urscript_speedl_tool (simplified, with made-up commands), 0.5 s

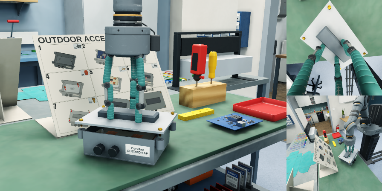R -36 206 673, -1 100 -1, 31 1 95, 62. Camera 314, 0 24 97, 100 -1 0

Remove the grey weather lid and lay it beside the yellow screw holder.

speedl(in_tool([-0.009, 0.029, -0.043, 0.00, 0.00, -0.09]), a=5)
rq_move(156)
